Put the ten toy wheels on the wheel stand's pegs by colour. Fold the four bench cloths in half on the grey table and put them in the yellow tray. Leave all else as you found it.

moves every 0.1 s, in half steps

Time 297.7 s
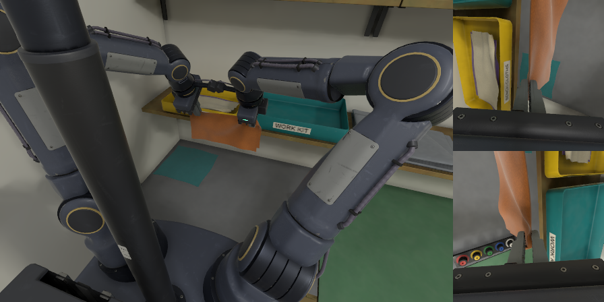C538 R521595410517585549527448581010e560529323 L476596425516585549473552419003e412520345

R491460545509502496500 L489460546509500496500
R489456550510500498500 L487454553511500495500
R486454554514500496500 L486454554513500495500
R484452554516500496500 L484454554516500496500
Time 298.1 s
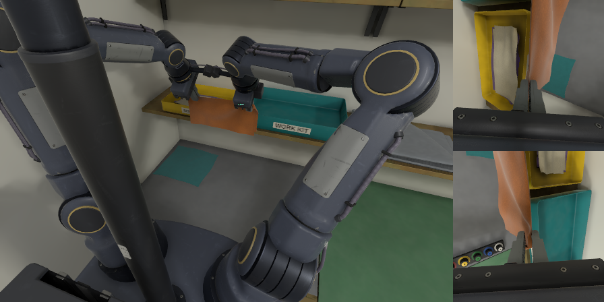C538 R518587421519581555526442577010e558531330 L473587436519581555474558423003e412520346

R484452554517500493500 L482452555517500495500
R483454553517500493500 L481454553517500495500
R481454553517500495500 L479454554517500493500
R481454553517500495500 L482454555517500493500
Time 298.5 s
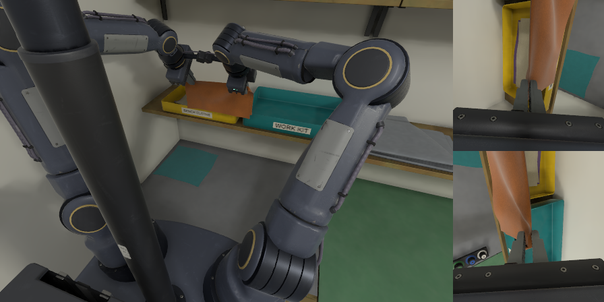C538 R514577433522574564524432570010e554532337 L470577448522573564476568431003e412520347

R481458558519500494500 L481458558517500495500
R484462561519500494500e478514542 L482464560517500495500
R485472563515500494500e478520546 L485474563516500496500
R486482564513500495500 L487482566514500496500
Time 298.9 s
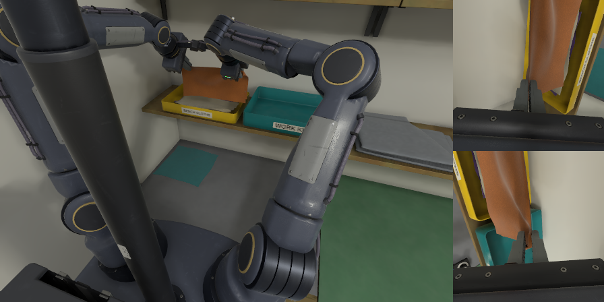C538 R511569446525564572521424561010e549535346 L466570462525565572479576439003e414520351

R488494566512500497500 L487492566511500495500
R489500567510500498500 L489498567511500495500
R491502567509500496500 L491504567509500496500
R491504567509500496500 L491506567510500498500
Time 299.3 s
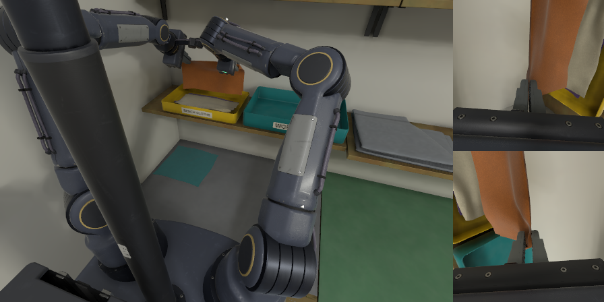C538 R508569461527559576519419555010e542540356 L463570477527559576481581444003e419522359

R494506568512498497500 L491506567512498497500
R495508567512498497500 L495508565511498495500
R501510565509500496500 L501510565509500496500
R503514564507500497500e469546545 L501512565508500499500
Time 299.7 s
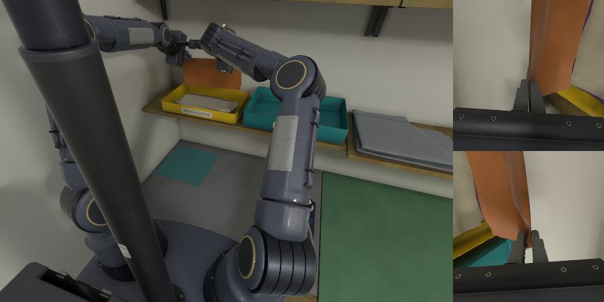C538 R507571476528553580517415550009e535547364 L462572492528553580484585450003e422526371

R505516559508500499500e476546541 L505514559506500500500
R509514546506500500500 L509514546506500498500
R507508532 L507510532506500498500
R504504520504500498500 L504504520
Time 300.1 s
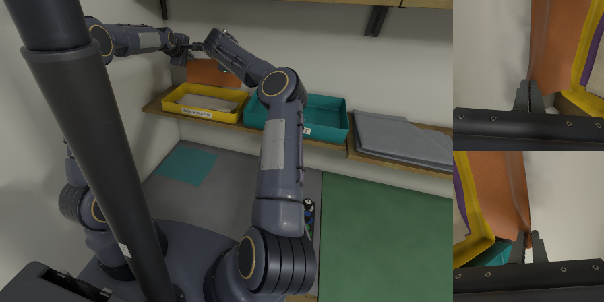C538 R508575487528550582516413547009e530555371 L463576503528549582484587453003e425532380

R503502507
L502498499
R503498497
hold
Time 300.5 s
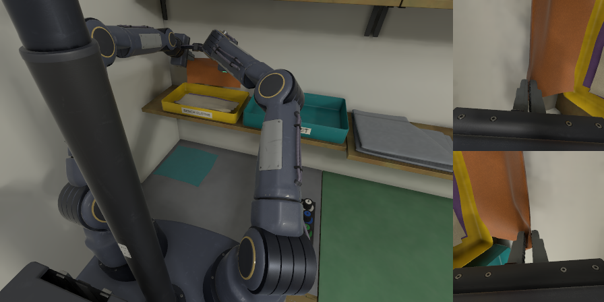C538 R508575489529548583516412546009e529556372 L463576504529549583485587454003e425532381

hold
L501498497
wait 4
R502498495 L502496495
hold
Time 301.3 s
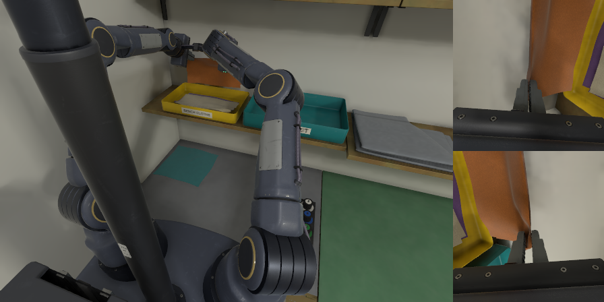C538 R508575489529548583516412546009e529556372 L463576504529549582485587454003e425532381

L503496497
hold
hold
hold
hold
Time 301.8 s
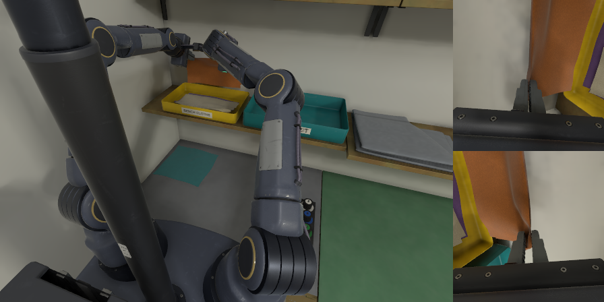C538 R508575489529548583516412546009e529556372 L464576504529549583485587454003e425532381

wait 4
R503502497 L501502497
R503508497 L501506497502500499500
R503516497 L503514497
R501522497 L501522497503500501500
